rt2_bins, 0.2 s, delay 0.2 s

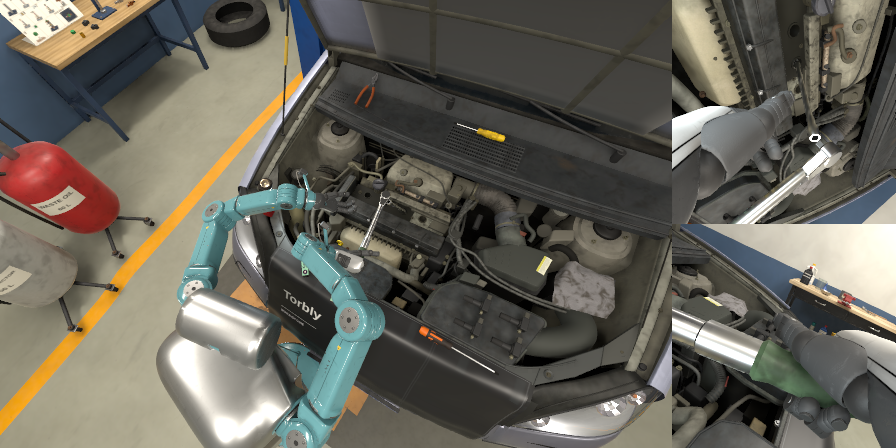R 531 -34 1024, 39 -15 -91, 22 -94 25, 0, tips 66 95 79, 21 32 70, 5 33 60. L 662 125 1111, 63 -73 28, -25 15 96, 0, tips 64 -96 80, 23 -80 105, 5 -84 111. Base. Camera 247 -279 2006, 30 37 -88, 70 -71 -7

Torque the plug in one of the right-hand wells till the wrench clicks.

0 131 126 124 128 128 128 255 128 128 128 128 128 128 128 128 128 128 128 128 128 128 128 255 128 128 128 128 128 128 128 128 128 128 128 128
